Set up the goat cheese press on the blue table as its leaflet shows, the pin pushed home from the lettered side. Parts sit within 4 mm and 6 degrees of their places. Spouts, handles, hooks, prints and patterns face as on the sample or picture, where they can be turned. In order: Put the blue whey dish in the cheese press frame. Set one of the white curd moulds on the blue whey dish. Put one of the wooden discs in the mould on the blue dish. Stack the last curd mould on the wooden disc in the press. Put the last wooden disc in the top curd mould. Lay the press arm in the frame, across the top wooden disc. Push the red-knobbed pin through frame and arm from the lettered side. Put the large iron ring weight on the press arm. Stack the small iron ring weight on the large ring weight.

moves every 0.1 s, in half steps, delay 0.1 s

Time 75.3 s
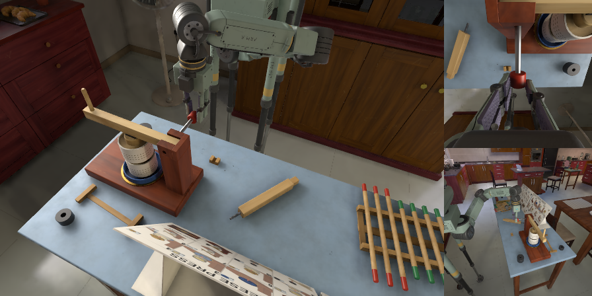C548 R485622392500600501410500544028e566587423

R489502476
R488500474
R486500473
R484502469
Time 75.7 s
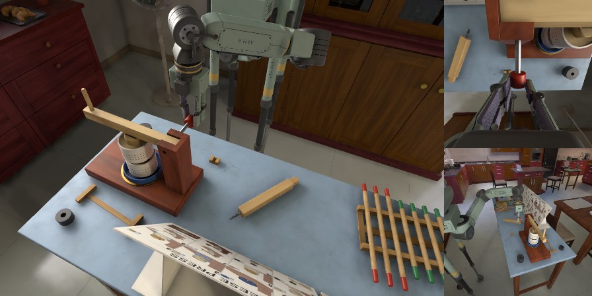C548 R483622388500600501410500544028e563587421

R483502465
R483502465
R483502465
R484502469
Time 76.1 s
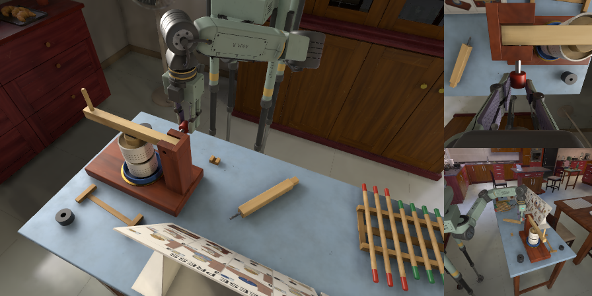C548 R479622381500600501410500544028e558587418

R488502472
R489502476
R490502482
R494502487
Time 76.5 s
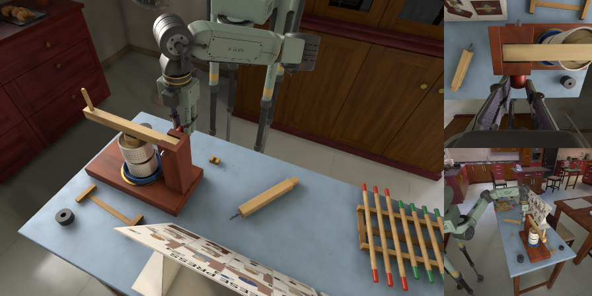C548 R477622377500600501410500544028e555587416

R496502493498500501513
R499502496
R500502500
hold
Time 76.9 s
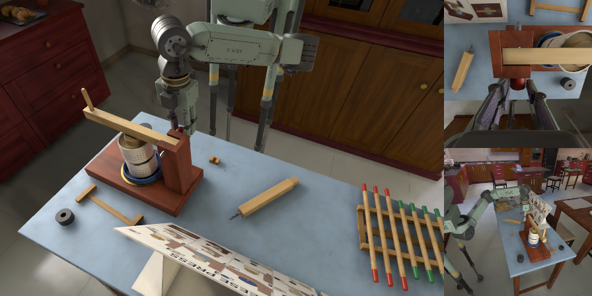C548 R477622376500600500410500544036e554587415

hold
hold
hold
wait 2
R502490508e502486508
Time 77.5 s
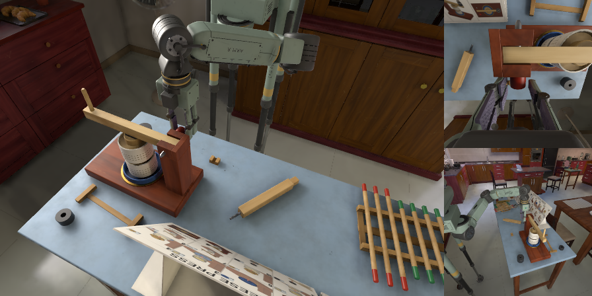C548 R477622376500600500410500544041e554587415

R507478515
R510464526
R505458538502500499533
R476476551
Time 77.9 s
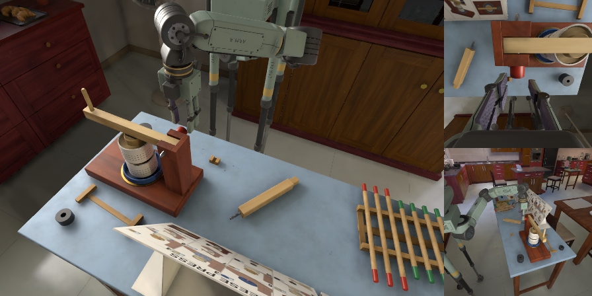C548 R478617380500600500410500544041e556584417

R444502565
R428532567
R426548566
R429558563
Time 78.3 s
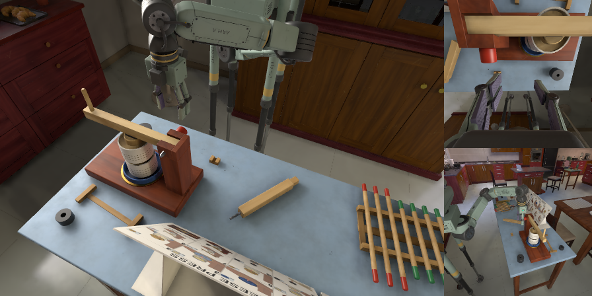C548 R467619393501600500410501544067e552582417

R432562560e463504482
R432566560e456524471
R432566560e447542462
R434566557
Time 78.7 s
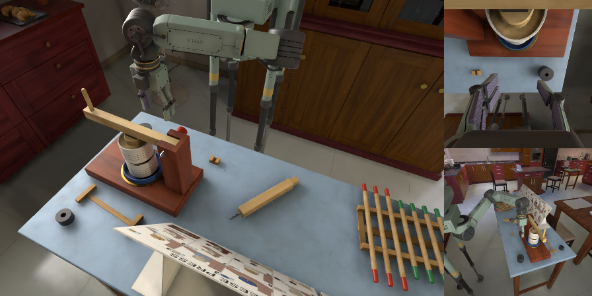C548 R453632406501600500410501544074e543584412

R432566560
R434564559
R436566559
R450566542
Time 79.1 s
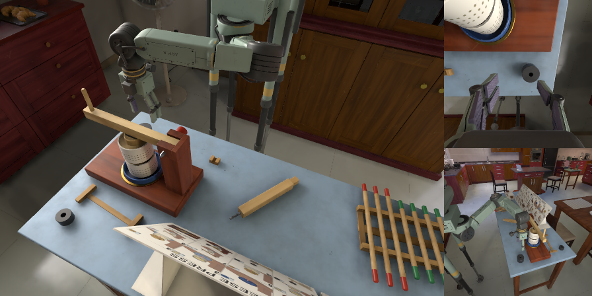C548 R438646419501600500410501544074e529589406

R467564529
R486550515
R495534506
R498516501
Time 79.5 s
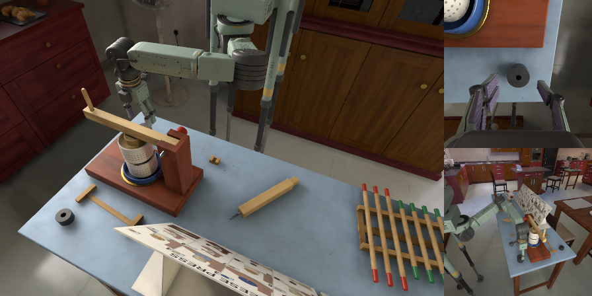C548 R432658424501600500410500544074e520594403

hold
hold
R501508502
R501518504
R501530504
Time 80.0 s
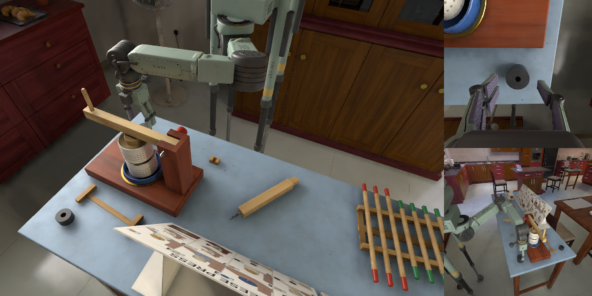C548 R432660424500600500410500544074e520595403

R501536504
R501538504
R501536502498500501500
R500530500
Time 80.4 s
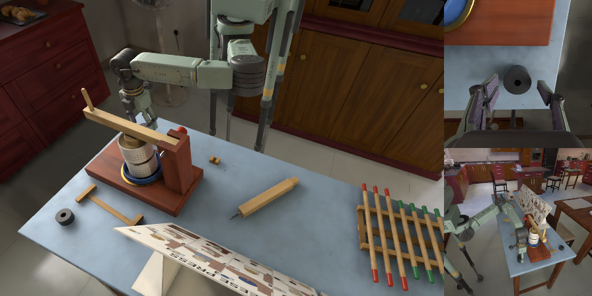C548 R432667425500600500410500544074e519598402

R500522500
hold
hold
R499500498
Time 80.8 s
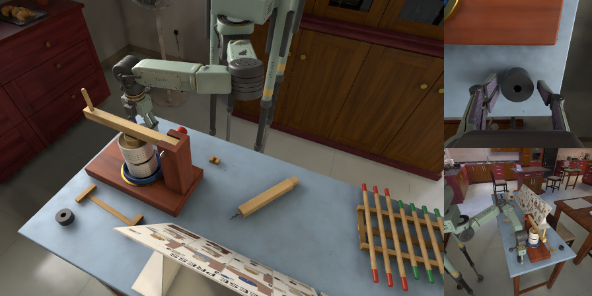C548 R432672425500600500410500544074e519600402

R499500498500500500470
hold
hold
hold
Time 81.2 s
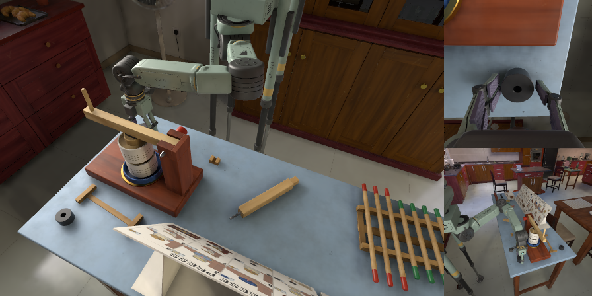C548 R432672425500600500410500544064e519600402

hold
hold
hold
hold
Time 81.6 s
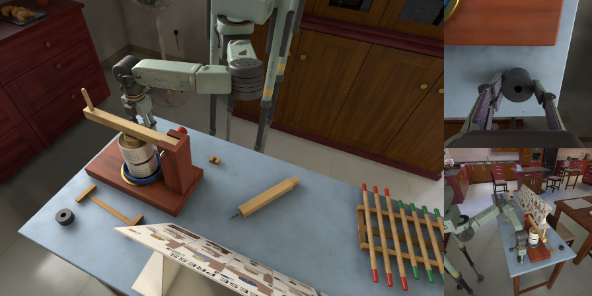C548 R432672425500600500410500544055e519600402

hold
hold
R500488500
R500472500
